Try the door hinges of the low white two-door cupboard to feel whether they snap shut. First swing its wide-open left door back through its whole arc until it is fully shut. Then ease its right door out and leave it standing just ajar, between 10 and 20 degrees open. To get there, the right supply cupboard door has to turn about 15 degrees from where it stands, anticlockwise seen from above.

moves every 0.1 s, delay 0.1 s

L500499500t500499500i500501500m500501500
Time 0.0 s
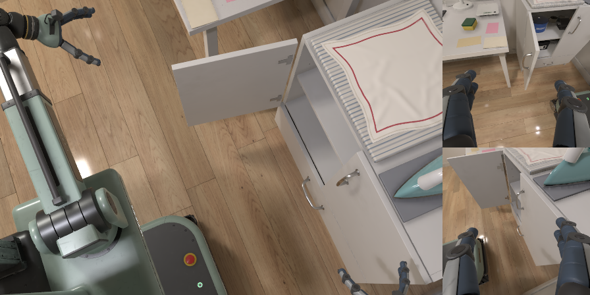C574 R587792255493559581600503507126t500425646i512574647m488574647e566755205 L407780410577561518518505402126t500575645i512426647m488426647e371745377

L504500501500501501500t500488500i500512500m500512500
L510501502501503502500i500512500m500512500
L522504505501507505500t500490500i500511500m500511500
L536507509502512508500t500493500i500511500m500511500
L549511513502516511500t500494500i500511500m500511500
R501499500 L558513515503519512500t500494500i500511500m500511500
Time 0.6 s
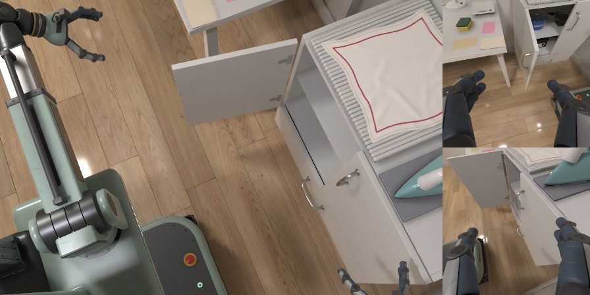C574 R587792255493559581600503507126t500425646i512574647m488574647e566755205 L413782411576564514512507401103t500561646i512441647m488441647e376745380

L563514516503521513500t500494500i500511500m500511500
L566515516504522514500t500493500i500504500m500504500
L567516516504522514500t500492500i500504500m500504500
L567517516504522515500t500491500i500504500m500504500
L567518515504522515500t500502500i500501500m500501500
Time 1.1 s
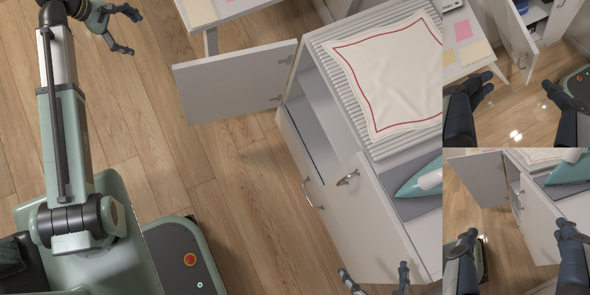C574 R587792255493559581600503507126t500425646i512574647m488574647e566755205 L436788417565576497483511402080t500551646i512454647m488454647e400743394

L567519514504522514500t500495499i500507499m500507499
L566521513503522514500t500497500i500502500m500502500
L566523513503522514500i500501500m500501500
L565527511503521513500t500497500i500502500m500502500
L565532510503519512500i500499500m500499500
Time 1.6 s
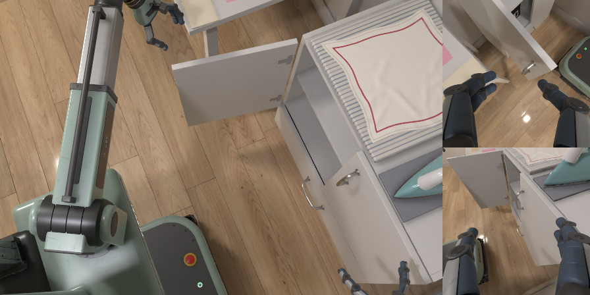C574 R587792255493559581600503507126t500425646i512574647m488574647e566755205 L462796422546588484453509412070t500545646i512458647m488458647e431744407

L559536506503514509500
L550538503
L536534499
L523526498
L512517498
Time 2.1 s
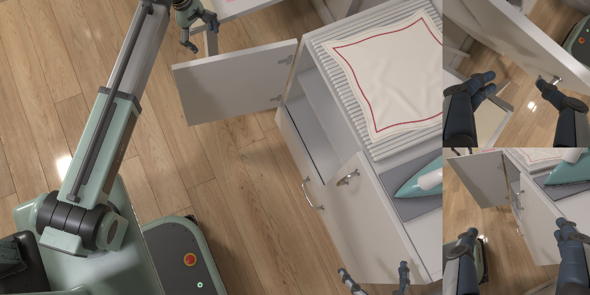C574 R587792255493559581600503507126t500425646i512574647m488574647e566755205 L483810424532593480437505423068t500543646i512458647m488458647e456753412

hold
L502503499
hold
hold
hold
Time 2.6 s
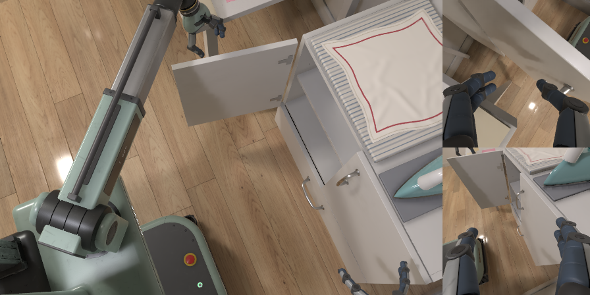C574 R587792255493559581600503507126t500425646i512574647m488574647e566755205 L487815423532593480437505423068t500543646i512458647m488458647e459757412

hold
hold
hold
L500498500
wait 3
L500499499
L500499496500499500500
L500499492500498500500
L501499484499496501500
L503500476499494501500
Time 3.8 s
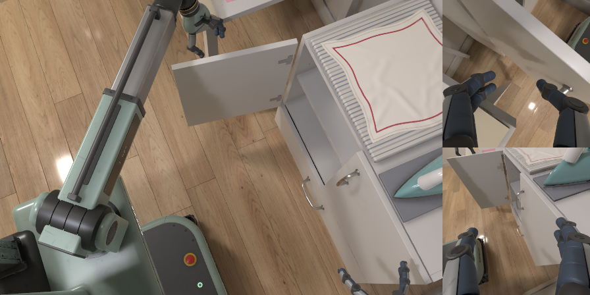C574 R587792255493559581600503507126t500425646i512574647m488574647e566755205 L487814422532593480437505422068t500543646i512458647m488458647e459757411

L506500466498492500500
L509501458498491499500
L513501452498490499500t500501500
L516501450498488499500
L519501450497486499500t500501500
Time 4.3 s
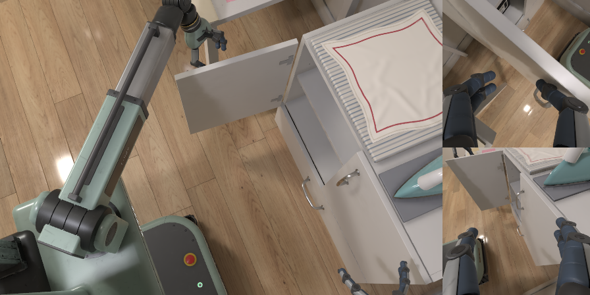C574 R587792255493559581600503507126t500425646i512574647m488574647e566755205 L489815410534592482446504416068t500542646i512458647m488458647e459758397

L521500451496484499500t500501500
L524500452496484499500
L526500454496483498500
L529500456496483498500
L532501458496483498500
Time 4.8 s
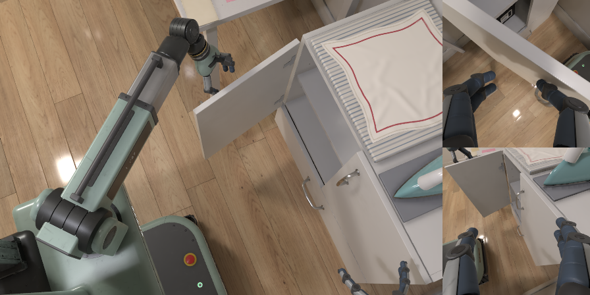C574 R587792255493559581600503507126t500425646i512574647m488574647e566755205 L497815391538591485464500407068t500543646i512458647m488458647e462758377

L535501460496483499500
L537501463496483499500
L539500465496482498500
L541500468497482498500
L543500471497482498500
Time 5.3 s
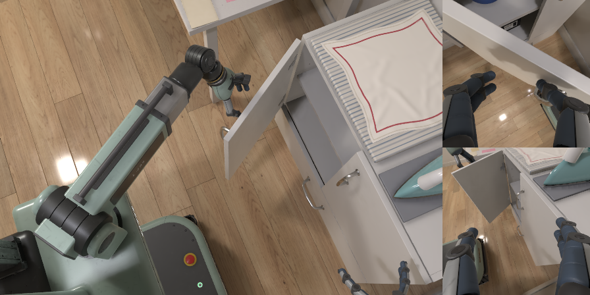C574 R587792255493559581600503507126t500425646i512574647m488574647e566755205 L510816375543590490487496401068t500543646i512458647m488458647e470759360

L544500474497483498500
L545500478496483497500
L544501481496484497500
L543501484497485497500
L542501487497485498500
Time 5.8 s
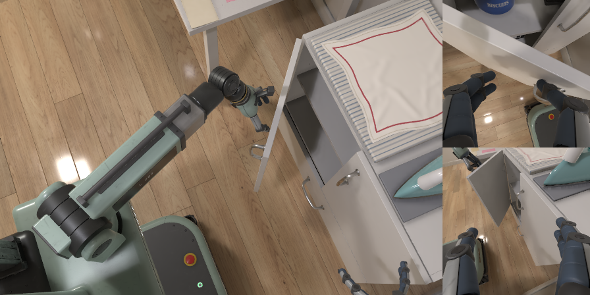C574 R587792255493559581600503507126t500425646i512574647m488574647e566755205 L528816365547588497510491401068t500543646i512458647m488458647e481760349

L540500490497486498500
L539500493497487498500
L536500495498488498500
L534501497498488498500
L531501498498489498500
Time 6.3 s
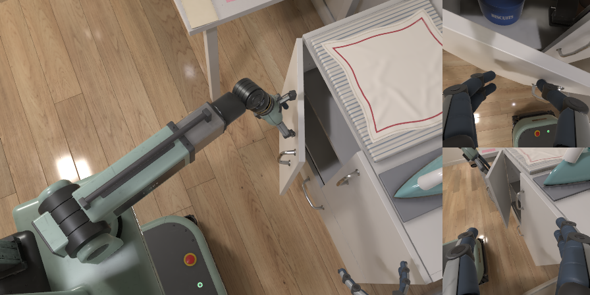C574 R587792255493559581600503507126t500425646i512574647m488574647e566755205 L543817361549587503528487405068t500543646i512458647m488458647e494761344

L529500499498490498500
L527500501498491498500
L525500501498492498500
L522500502499493498500
L519500503499493499500
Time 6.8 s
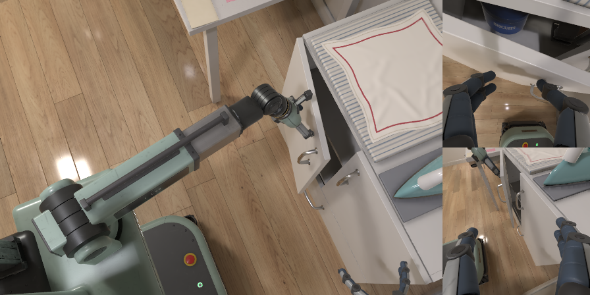C574 R587792255493558581600503507126t500425646i512574647m488574647e566755205 L555817361550586507541484410068t500543646i512458647m488458647e504762342

L517500503499494499500
L516500502499494499500
L515499503499495499500
L514499503499495499500
L513499503499495499500
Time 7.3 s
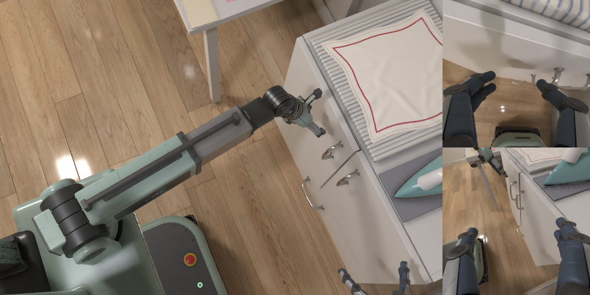C574 R587792255493558581600503507126t500425646i512574647m488574647e566755205 L562818361551586510548482414068t500543646i512458647m488458647e510763342

L512500503499496499500
L508500502500497499500
hold
hold
L500499500
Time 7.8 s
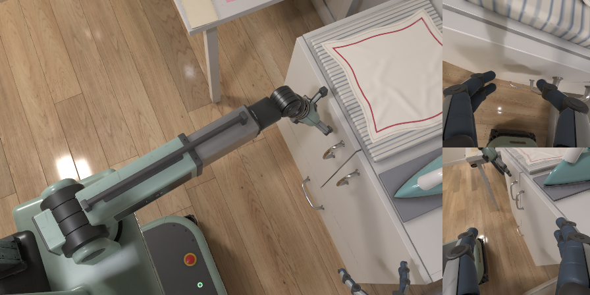C574 R587792255493558581600503507126t500425646i512574647m488574647e566755205 L566818363551585512552480417068t500543646i512458647m488458647e514763342

hold
hold
L497497496501502500500t500488500i500512500m500512500
L494495489502504500500
L491492476504507500500t500488500i500512500m500512500
L490491462506510499500t500496500i500503500m500503500
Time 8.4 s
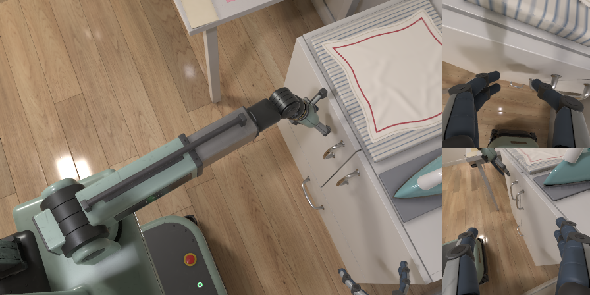C574 R587792255493558581600503507126t500425646i512574647m488574647e566755205 L565817361551585512550481416049t500533646i512467647m488467647e513763341

L494492449508514499500t500492498i500506499m500506499
L499495439509517499500t500495500i500505500m500505500
L506500434510518499500t500496500i500505500m500505500
L512506433510518499500t500496499i500503499m500503499
L520514437510518498500t500485495i500511497m500511497
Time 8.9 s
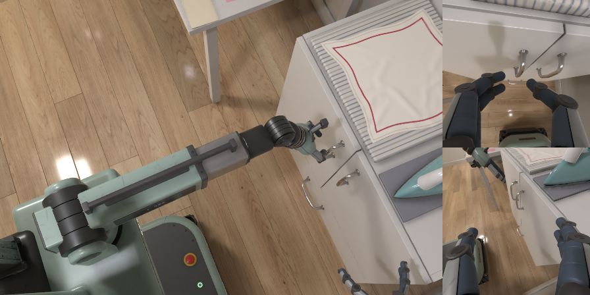C574 R587792255493558581600503507126t500425646i512574647m488574647e566755205 L564815340555583511532491406034t500526645i512474647m488474647e508762325

L527522443508516498500t500496499i500504499m500504499
L533531455506512499500t500492498i500507499m500507499
L535538468t500508503i500496502m500496502
L533539482
L529536492
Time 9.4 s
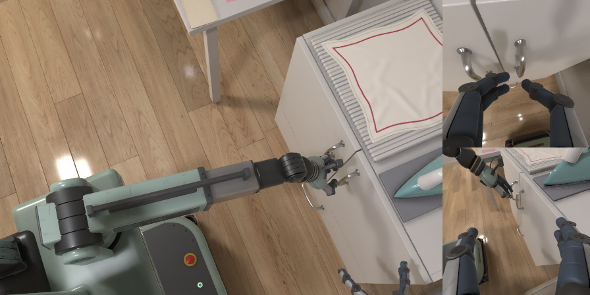C574 R587792255493558581600503507126t500425646i512574647m488574647e566755205 L575826321558581509516500401023t500520644i512480646m488480646e515770309

L521528498
L514519500
L507510501i500499500m500499500
L503504501
hold
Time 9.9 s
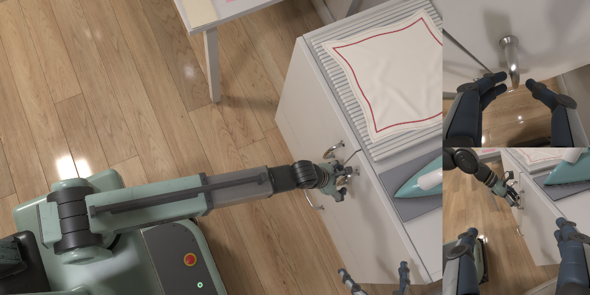C574 R587792255493558581600503507126t500425646i512574647m488574647e566755205 L582835319558581509515500401031t500524645i512476647m488477647e523780308

hold
hold
Lt500495500i500505500m500505500
hold
Lt500495500i500505500m500505500
Lt500495500i500505500m500505500
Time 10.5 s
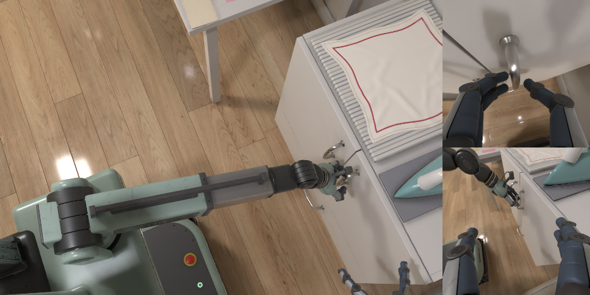C574 R587792255493558581600503507126t500425646i512574647m488574647e566755205 L582835319558581509515500401023t500520645i512480647m488480647e523780308

Lt500495500i500505500m500505500
Lt500495500i500505500m500505500
Lt500495500i500505500m500505500
Lt500495500i500505500m500505500
Lt500495500i500505500m500505500
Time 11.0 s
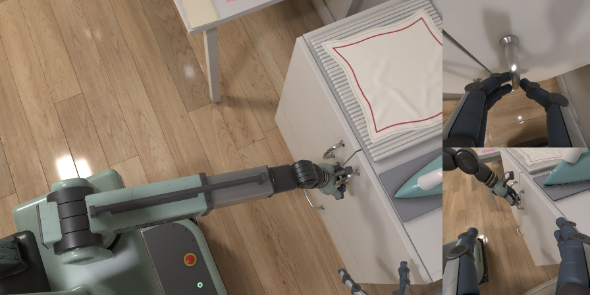C574 R587792255493558581600503507126t500425646i512574647m488574647e566755205 L582835319558581509515500401009t500513645i512487647m488487647e523780308

Lt500500499i500506500m500501500
Lt500501500i500506500
Lt500499500i500503500m500502499
Lt500488496i500506497m500510497
Lt500479490i500512493m500517493
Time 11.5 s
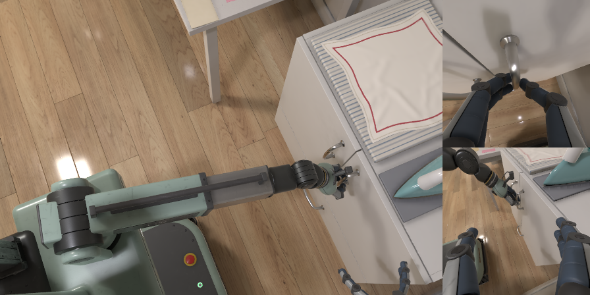C574 R587792255493558581600503507126t500425646i512574647m488574647e566755205 L582835319558581509515500401005t500512646i512494647m488488647e523780308

Lt500474485i500517490m500522489
Li500514492
L499499500i500512494m500523489
L497499499
L494499497500499500500
L490499495500498500500
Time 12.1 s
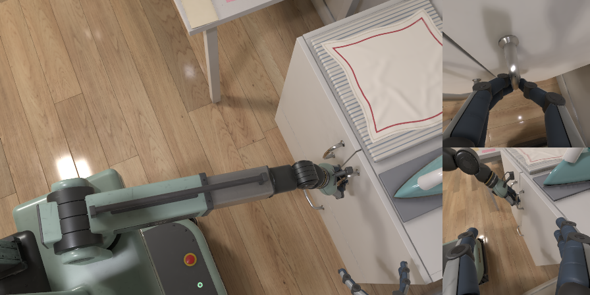C574 R587792255493558581600503507126t500425646i512574647m488574647e566755205 L583836319558581509515500401000t500509645i512498644m488489647e524780308

L485499491500497500500
L479499487500496500500
L476499484500494499500
L474499482500494499500
L474499481499493500500
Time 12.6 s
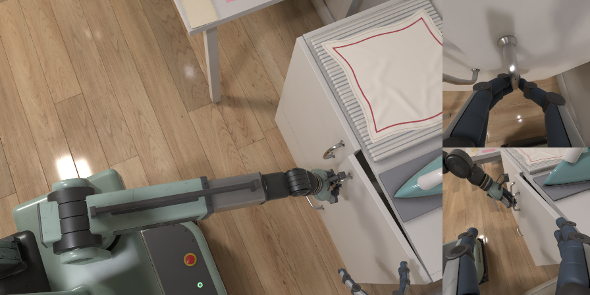C574 R587792255493558581600503507126t500425646i512574647m488574647e566755205 L577836316557581512520501402000t500509645i512499644m488489647e519780304

L474499480499493500500t500478488i500509496m500522490
L476499481500494500500t500483491i500504498m500518492
L479499483500495500500t500481490i500505497m500519491
L484499486500496500500t500482491i500505498m500518492
L489499490t500480489i500507496m500520491
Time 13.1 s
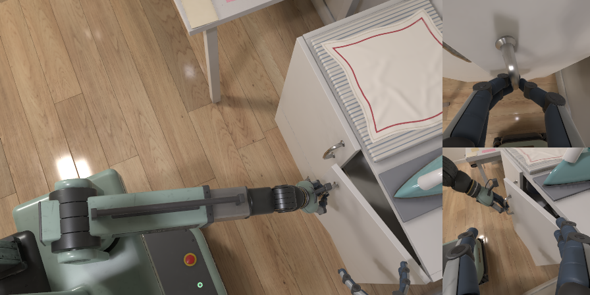C574 R587792255493558581600503507126t500425646i512574647m488574647e566755205 L567836308556581517528500404000t500510645i512498644m488489647e510779296

L493499494t500477487i500509496m500521490
L496499497500499499500t500475485i500510494m500523488
Li500510495
Lm500523489
Li500509495
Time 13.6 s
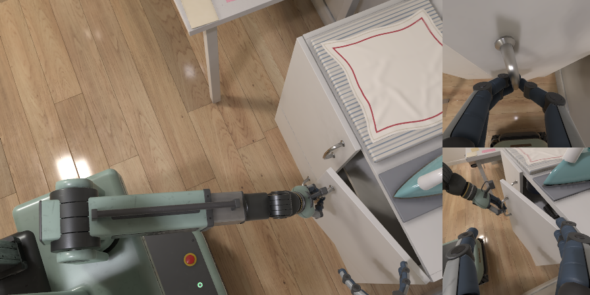C574 R587792255493558581600503507126t500425646i512574647m488574647e566755205 L565836306556581518531500405000t500510645i512499644m488489646e507779293

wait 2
Lt500487494i500504498m500512495
Lt500501500i500500501m500501500
Lt500502500i500498500m500498500
Lt500504500i500496500m500496500
Lt500509499i500485500m500490499
Lt500512500i500480501m500489500
Lt500507500i500486501m500494500
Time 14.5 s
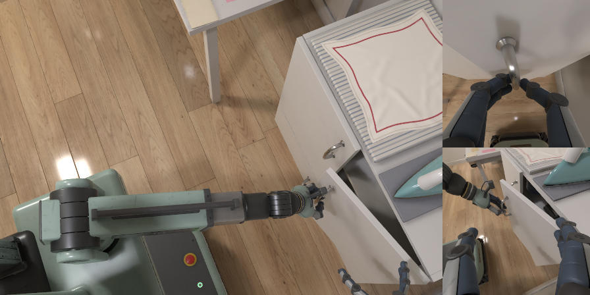C574 R587792255493558581600503507126t500425646i512574647m488574647e566755205 L565836306556581518531500405009t500515645i512493645m488485646e507779293

Li500493501
L499498500t500510500i500488501m500490500
L497495499t500522500i500477501m500478500
L493489498t500532500i500467501m500468500
L487482496t500537500i500462500m500463500
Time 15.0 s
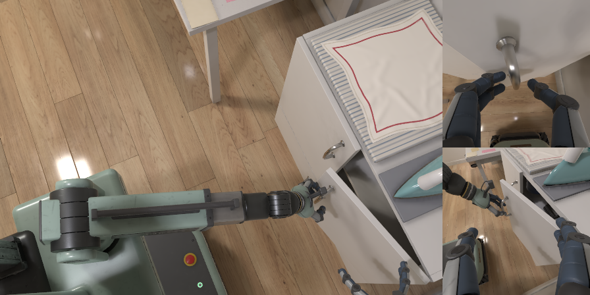C574 R587792255493558581600503507126t500425646i512574647m488574647e566755205 L565835306556581518530500405045t500532646i512470647m488469647e506779293

L480474495499501502500t500530500i500466499m500467499
L472466494499504505500t500519500m500479499
L467460493498507509500t500507500
L465457494497509512500t500505499i500498500
L468458495496510513500t500503499
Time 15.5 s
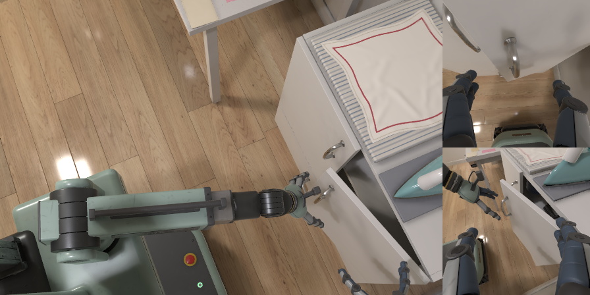C574 R587792255493558581600503507126t500425646i512574647m488574647e566755205 L557825304553583516528500404126t500573646i512426646m488426646e500770292

L473461497496510512500t500502499
L481468499497508510500
L488476500498505507500
L494484501
L497491501500501502500
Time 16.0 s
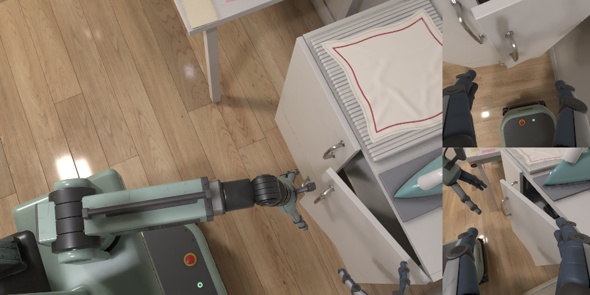C574 R587792255493558581600503507126t500425646i512574647m488574647e566755205 L546811303542591507516500401126t500575645i512426647m488426646e496755295

hold
hold
hold
L500499500
hold
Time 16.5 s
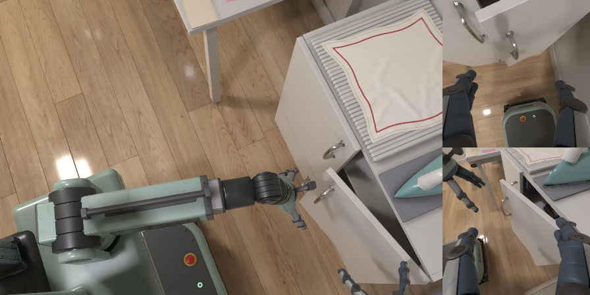C574 R587792255493558581600503507126t500425646i512574647m488574647e566755205 L546809303540591506515500401126t500575645i512426647m488426646e496753295

hold
hold
hold
hold
hold
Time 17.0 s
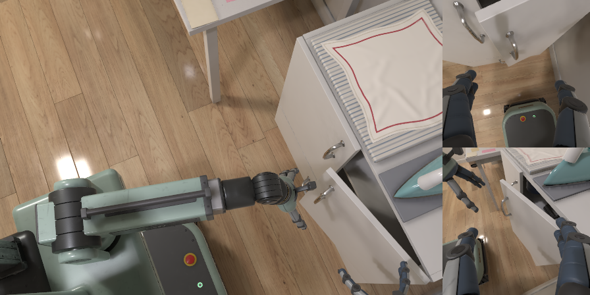C574 R587792255493558581600503507126t500425646i512574647m488574647e566755205 L546809303540591506515500401126t500575645i512426647m488426646e496753295

done
